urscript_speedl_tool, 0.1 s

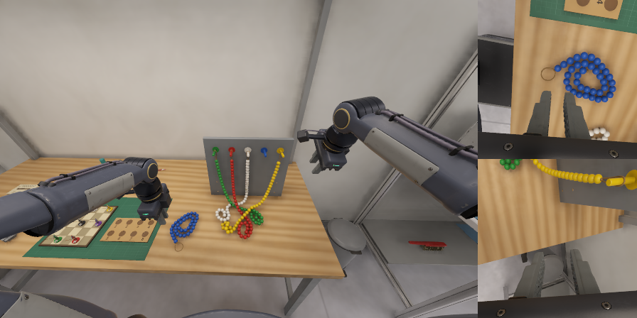R 252 328 413, 1 92 40, 3 -40 92, 30. L -266 500 329, 0 100 0, -4 0 100, 14. Base. Camera 672, 0 59 81, 100 0 0

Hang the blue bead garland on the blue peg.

speedl(in_tool([-0.225, -0.115, 0.054, 0.00, 0.00, 0.00]), a=5) # right
rq_move(162) # right
speedl(in_tool([-0.032, -0.079, 0.237, 0.00, 0.03, -0.17]), a=5) # left
rq_move(222) # left
set_base([0.000, 0.000, 0.00])
